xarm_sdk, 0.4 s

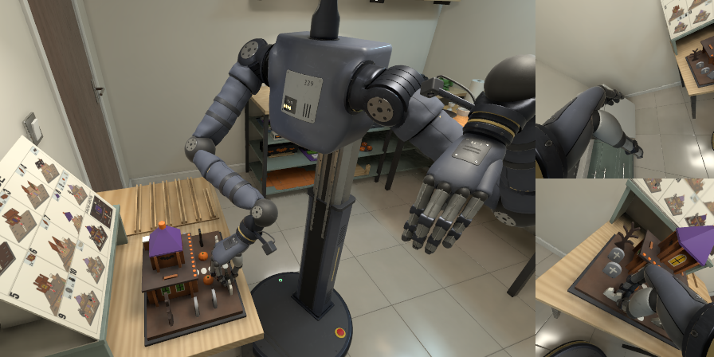R 412 46 48, 3 2 -100, 92 -40 2, 4, tips 15 36 124, 24 55 126, 6 55 125, -10 43 56, -22 42 51. L 287 426 438, 0 0 -100, -100 0 0, 96, tips 15 12 123, 21 -106 124, 4 -106 125, -13 -107 122, -28 -104 102. Base. Camera 720 514 731, -58 -61 -54, -73 68 3
right.set_servo_cartesian([412.0, 45.8, 48.0, 178.8, -1.8, 66.4])
right.set_gripper_position(31)
right.move_thumb(15.2, 36.5, 124.1)
right.move_index(23.7, 55.0, 125.9)
right.move_middle(6.4, 55.0, 124.7)
right.move_ring(-10.0, 43.5, 55.5)
right.move_little(-22.0, 41.5, 50.7)
left.set_servo_cartesian([287.5, 425.9, 437.9, 180.0, 0.0, -90.0])
left.set_gripper_position(850)
left.move_thumb(15.0, 12.0, 123.1)
left.move_index(21.1, -105.7, 124.2)
left.move_middle(4.0, -106.2, 125.3)
left.move_ring(-12.6, -106.9, 121.5)
left.move_little(-28.2, -104.4, 102.2)
base.move(0.0, 0.0, 0.0)

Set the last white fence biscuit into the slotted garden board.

right.set_servo_cartesian([411.9, 45.9, 60.5, 178.8, -1.7, 66.4])
right.set_gripper_position(219)
right.move_thumb(15.1, 25.8, 124.0)
right.move_index(23.7, 68.2, 125.7)
right.move_middle(6.4, 67.3, 124.6)
right.move_ring(-10.0, 41.5, 59.5)
right.move_little(-22.1, 40.5, 54.7)
left.set_servo_cartesian([287.9, 425.9, 437.8, 180.0, 0.0, -90.0])
base.move(0.0, -0.2, 0.0)
